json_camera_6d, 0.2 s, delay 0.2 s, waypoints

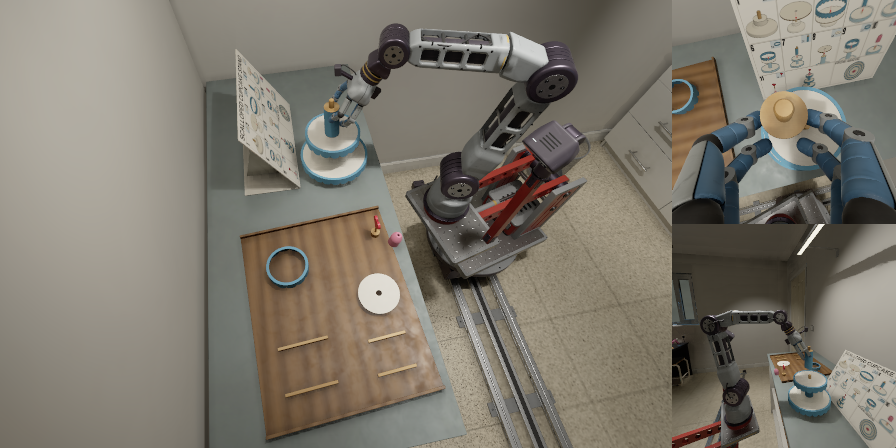R 6 -320 1027, -53 41 74, 3 -87 50, 41, tips 18 -28 147, 18 29 147, -18 23 146, -18 -22 146. Base. Camera 1001, -1 -50 -87
{"arm": {"position": [0.006, -0.320, 1.027], "rotation": [-0.849, -0.281, -0.447, 0.026, -0.868, 0.496], "gripper": 0.041, "thumb": [0.018, -0.028, 0.147], "index": [0.018, 0.029, 0.147], "middle": [-0.018, 0.023, 0.146], "ring": [-0.018, -0.022, 0.146]}, "base": [0.000, 0.000, 0.000]}

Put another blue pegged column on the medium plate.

{"arm": {"position": [0.007, -0.348, 1.059], "rotation": [-0.843, -0.349, -0.410, 0.121, -0.864, 0.488], "gripper": 0.026, "thumb": [0.018, -0.023, 0.146], "index": [0.018, 0.021, 0.145], "middle": [-0.018, 0.021, 0.146], "ring": [-0.018, -0.021, 0.146]}, "base": [0.000, 0.000, 0.000]}
